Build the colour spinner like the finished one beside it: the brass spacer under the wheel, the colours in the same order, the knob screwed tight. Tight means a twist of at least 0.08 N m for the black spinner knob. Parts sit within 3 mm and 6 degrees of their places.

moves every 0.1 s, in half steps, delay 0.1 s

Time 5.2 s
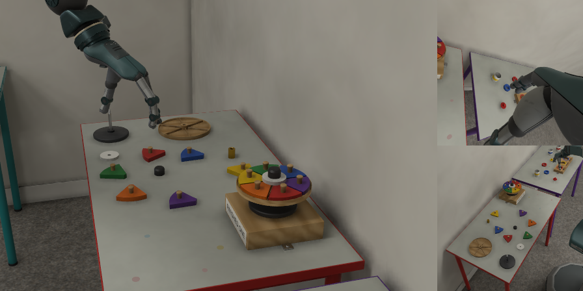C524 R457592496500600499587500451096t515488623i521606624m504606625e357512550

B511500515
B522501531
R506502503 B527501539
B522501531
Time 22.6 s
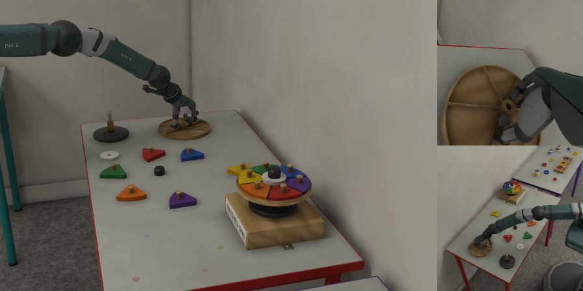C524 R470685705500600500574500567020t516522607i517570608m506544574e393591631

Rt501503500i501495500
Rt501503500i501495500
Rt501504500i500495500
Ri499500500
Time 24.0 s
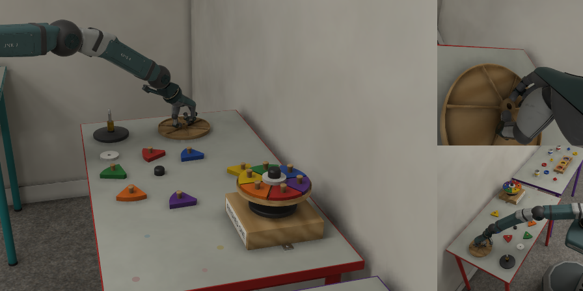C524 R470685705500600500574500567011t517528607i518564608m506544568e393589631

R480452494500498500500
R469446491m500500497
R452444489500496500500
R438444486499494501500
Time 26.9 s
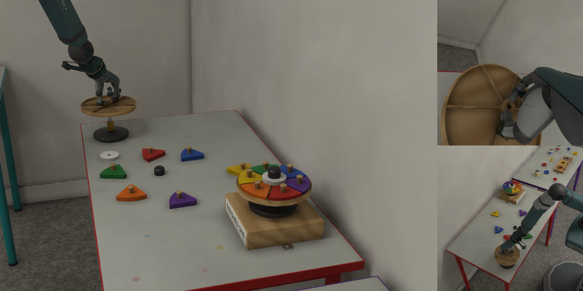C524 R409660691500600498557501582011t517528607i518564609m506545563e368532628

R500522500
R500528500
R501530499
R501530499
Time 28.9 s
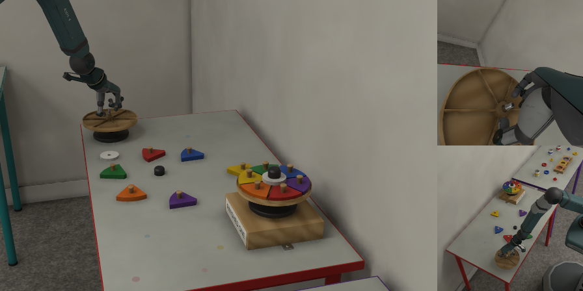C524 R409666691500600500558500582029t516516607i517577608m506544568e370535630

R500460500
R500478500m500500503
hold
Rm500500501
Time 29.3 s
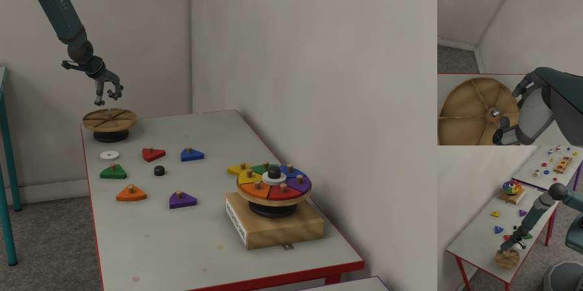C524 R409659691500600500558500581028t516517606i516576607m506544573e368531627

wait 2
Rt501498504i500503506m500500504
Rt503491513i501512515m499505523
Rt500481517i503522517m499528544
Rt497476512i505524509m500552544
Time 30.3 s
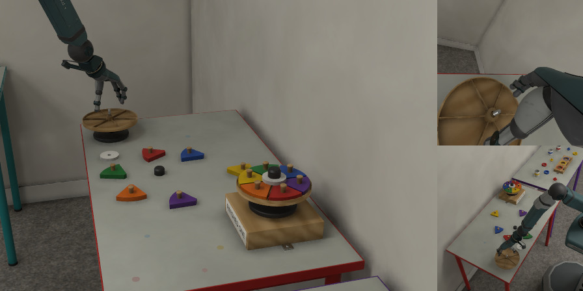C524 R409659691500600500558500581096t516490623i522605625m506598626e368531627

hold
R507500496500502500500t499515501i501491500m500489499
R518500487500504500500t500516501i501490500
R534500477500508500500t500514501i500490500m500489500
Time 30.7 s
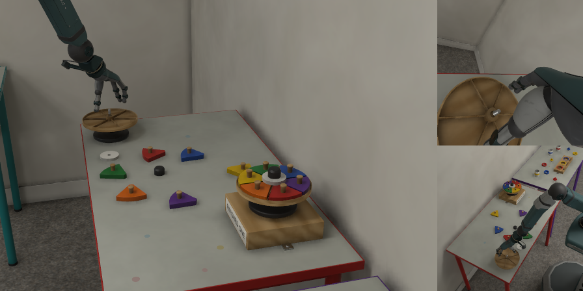C524 R409659691500600500559500581096t515491624i523601626m507604626e368531627

R551502469500512500500t500511499i500491499m500488500
R567502459500516500500t500513500i500489500m500488500
R582504449500518500500t500513500i500489500m500488500
R592504445500520500500t500511500i500488500m500488500
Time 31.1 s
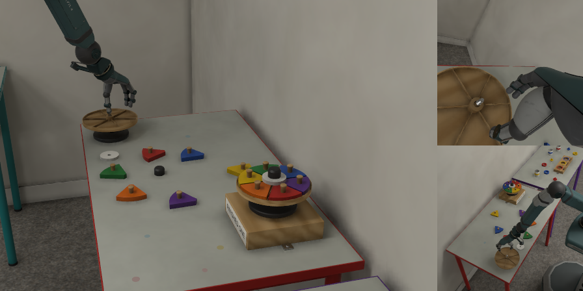C524 R421659683500600500567500575058t515512624i524584625m506585625e375532623

R595504442500520500500t500499500i500499500m500499500
R596504441500520500500t500504500i500498500m500498500
R595504439500520500500t500502500i500496500m500495500
R596504441501520499500i500495500m500495500
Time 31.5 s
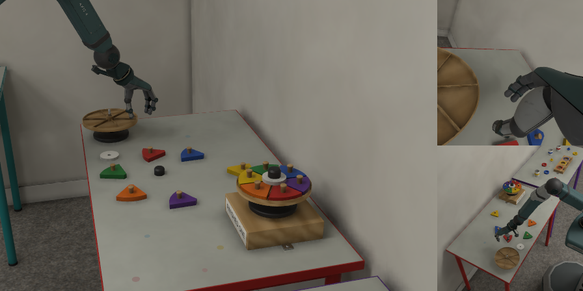C524 R438660673499600500576501565048t515516624i524579626m506580625e381535619

R595506439501520499500t500502500i500496500m500495500
R595506439500518500500t500505499i500498499m500499499
R596506438499518499500t500501500i500499500m500499500
R595506439500518497500
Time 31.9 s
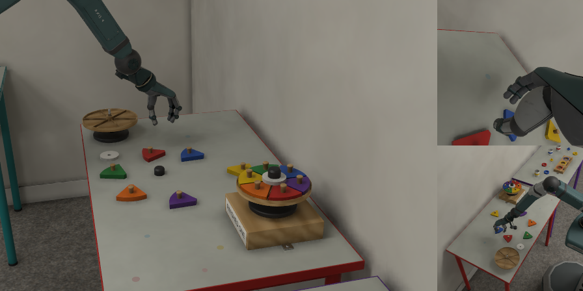C524 R458661660499600500585501553038t515521624i524574625m506574625e390539613

R595506439500516500500
R596506441500516500500t500499500
R595508439501516499500
R593510441500516497500
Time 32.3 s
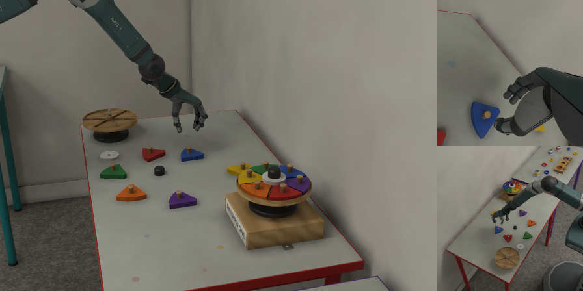C524 R478663648499600500591501542038t515521624i524574626m506574625e398546606

R593512441499514499500
R593514441500514500500
R592516442501514499500
R586518445500512497500
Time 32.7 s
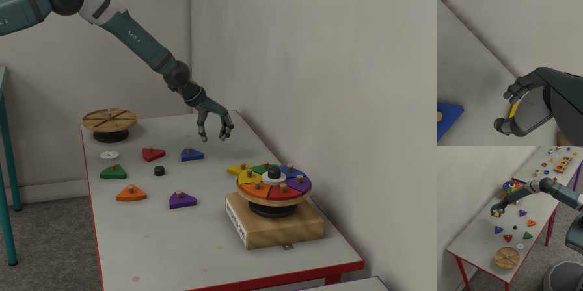C524 R497665635499600500595501532038t515521624i524573626m506574625e406558600

R575522451500510497500
R559526460499508499500
R541528473
R524524484
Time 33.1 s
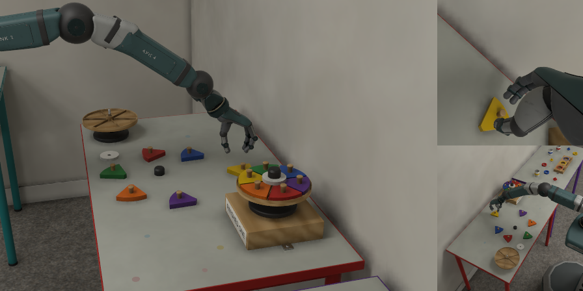C524 R513670625499600500597501525038t515521624i524573626m506574625e412574595

R510512493501502499500
hold
hold
hold
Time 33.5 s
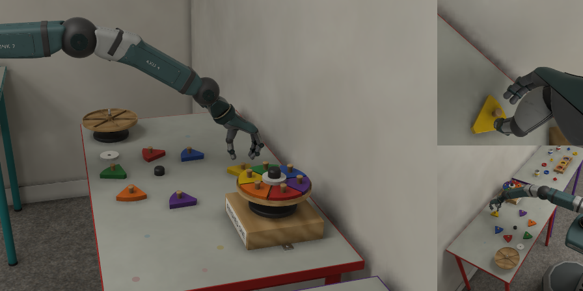C524 R516673623500600500597500523038t515521624i524573626m506574625e412581594

R500512500t500510500i500489500m500489500
R500522500t500512500i500487500m500488500
R500530500t500511500i500486500m500488500
R500532500t500510500i500493500
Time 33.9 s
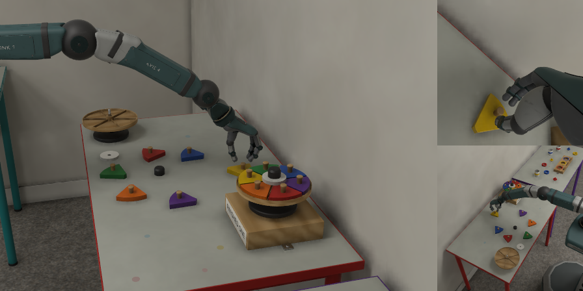C524 R516675623500600500597500523023t515527624i524565626m506566626e412583594

R500526500t500503500i500495500m500495500
R500518500t500503500m500496500
Rt500502499i499497499m500498499
Rt501507498i499496498m500498498
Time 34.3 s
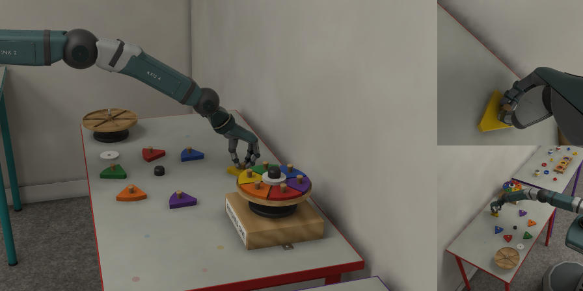C524 R516681623500600500597500523009t515534625i524558626m506559626e413588594

Rt501511496i499494497m500496497
hold
Rt501510496i499494498m500495498
Rt501509497
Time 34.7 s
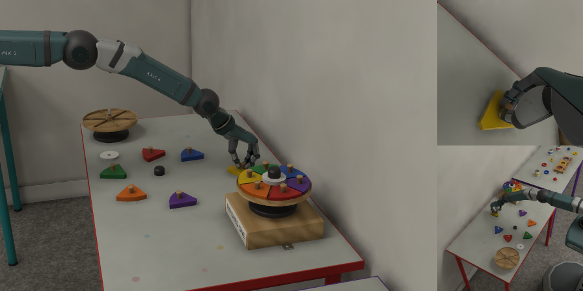C524 R516681623500600500597500523004t516537623i524555625m507558624e412588594

hold
Rt500505499i499497499m499497499
hold
R500492500
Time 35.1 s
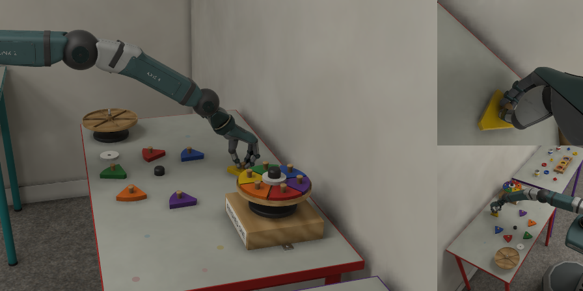C524 R516681623500600500597500523004t515537623i524555625m507557624e412588594

R497482503
R486470511500498500500
R472464523500496500500
R453462535500492500500
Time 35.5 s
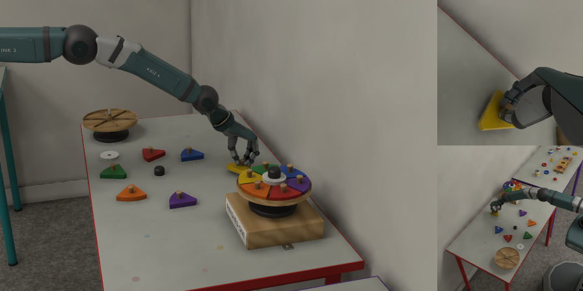C524 R515678624500600500597500524005t515537624i524555625m506557624e412583595

R438464548500490500500
R426466556500488500500
R421468562500486500500
R418472565500486500500t500508497i499496499m500497499
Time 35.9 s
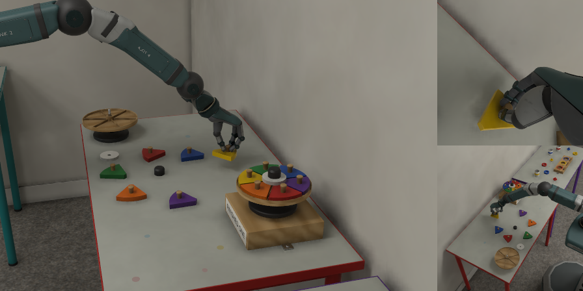C524 R503670634501600500595499530004t515537624i524555625m506557624e409566599

R418474565501486501500t500509497i499495499m500496499
R416476566500486503500t500510496
R418478568500484503500t501510497i499494498m500494498
R418480568500484500500
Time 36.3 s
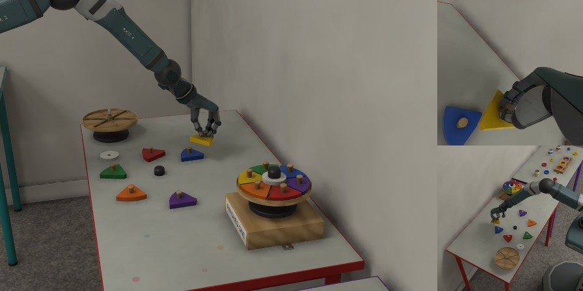C524 R486665647501600500592499540004t515538623i524555625m506557625e401552606

R418480568500484500500t501507498i499495498m500495498
R415480568501484501500t500506498i499496498m500496498
R415482568501484501500i499497499
R415484568500482500500
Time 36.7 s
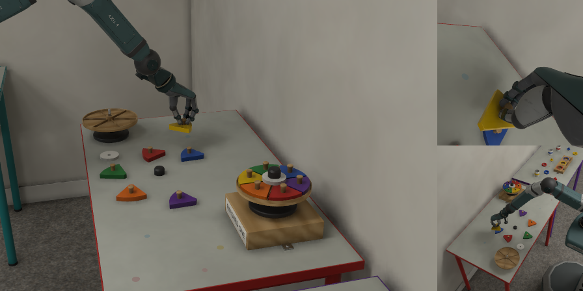C524 R467660663501600501585499552004t515537624i524554625m506557625e391542614

R416484566500482500500m500497499
R415484568501482501500i499496499
R414486569501482501500
R415488568501482501500
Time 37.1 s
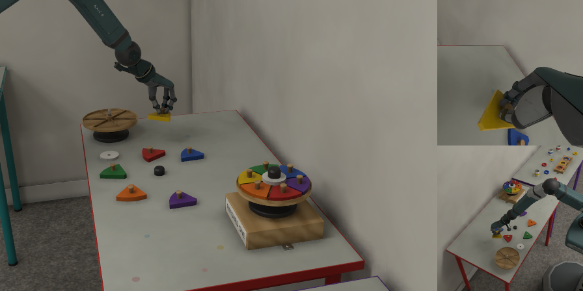C524 R451657675501600501579499562004t515537624i524555625m506557625e385538618

R414492566500482500500t500506499i499497499
R416494566500482500500t500505499
R419500564500482500500m500497499
R431506555500484500500t501504499i500498499m500498499
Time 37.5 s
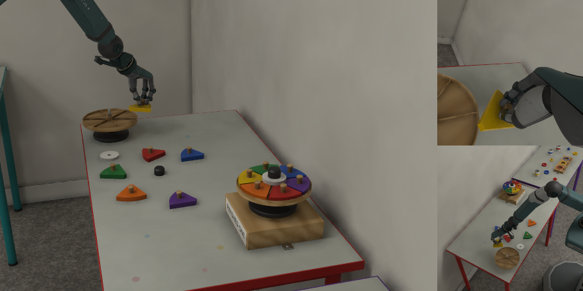C524 R434655689501600502570498572004t515537624i524555625m506557625e377535624

R445514544500488500500t500503499m500499499
R465520527501494501500i500499499
R480522514501496501500t500502499
R492514506t500503499m500497499
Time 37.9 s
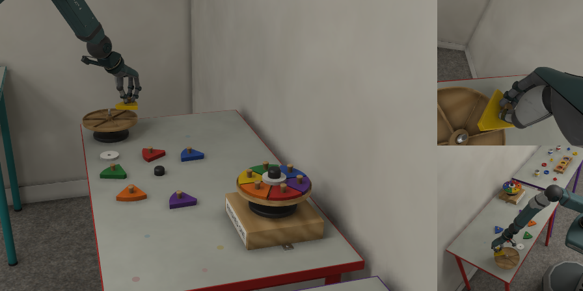C524 R423658698500600502563498578005t515537624i524555625m506558625e373537629

Rt501505498i499497499
Rt501507498i499496499m500496499
hold
hold
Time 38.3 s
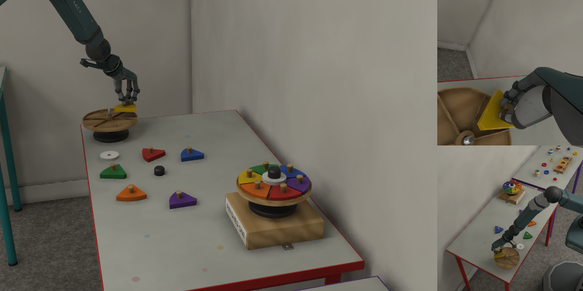C524 R422660699500600502562498578004t515537624i524555625m506557625e373538630

R500500500499498499500
R500502500499496499500
R499504501499494496500t500506498i499497499
R496506501497490494500t500505498
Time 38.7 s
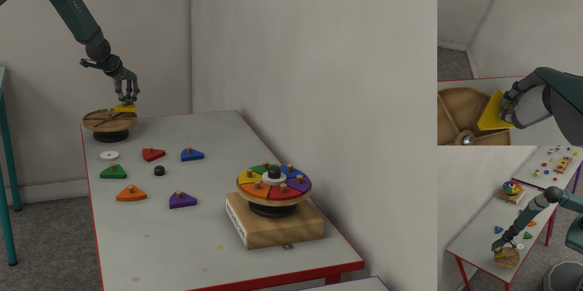C524 R422660699501600501561498579004t515537624i524555625m506557625e373538630

R496508501496490496500
R497508500496492496500t500505499m500497499
R499510499t500506498
R499512499499498499500t501507498m500497498
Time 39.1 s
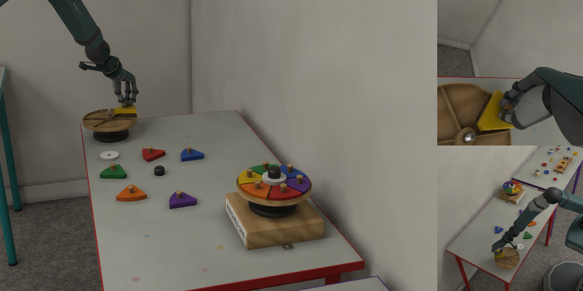C524 R421662699505600499556498583004t515536624i524554625m506557625e373540631

R500514500
R500514500t501506498
R499512499
R497508497
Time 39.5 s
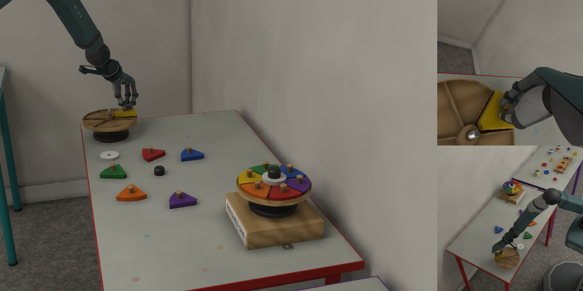C524 R421664699505600498555499583004t515537624i524554625m506557625e374541632

R493504496t500507498
R490502493500498500500
R494502494
R500502500500500500500i499496499
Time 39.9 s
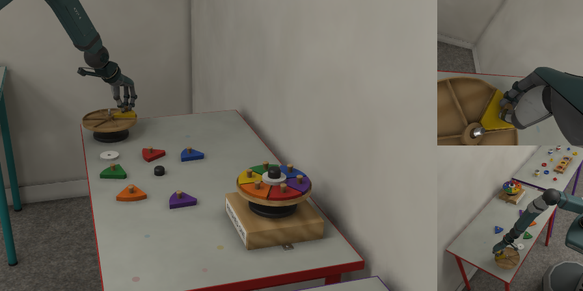C524 R420666699505600498555498584004t515537623i524555625m506557625e374541632

R499502510i499495498m500494498
R491500520501500504500t501505498i499496498m500495498
R483500525501502504500
R476500524503502506500i499498499
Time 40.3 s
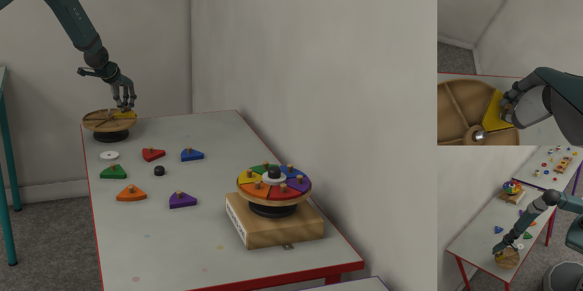C524 R419666701504600499555499584004t514537624i524554625m506557625e373542633

R472498520503502506500t502507498i499499500
R467498516501500504500
R465500513500496503500
R463500508
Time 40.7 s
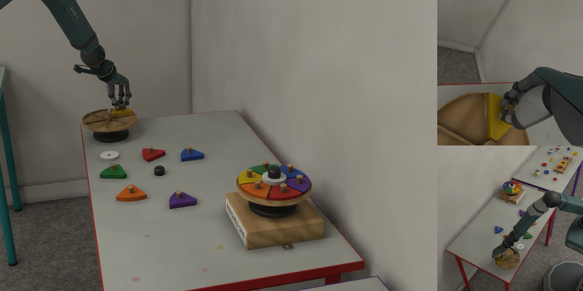C524 R414666705501600500555500583004t514536623i523553625m506558625e371543635

R463498503500494500500
R463498497500494500500
R472500494t501504499m500495498
R483500494500498500500t500502500
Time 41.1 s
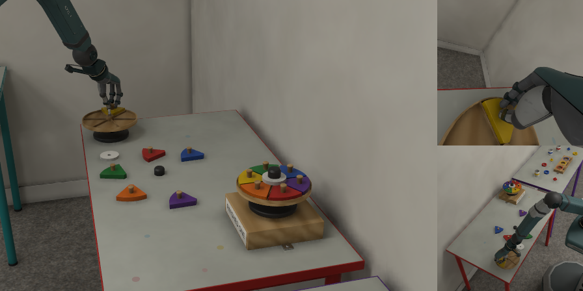C524 R406666706500600500552500585004t515537623i523552624m507559625e367541636

R492500497
Rt501504499
R499500499t501506498i500499499m499494498
hold
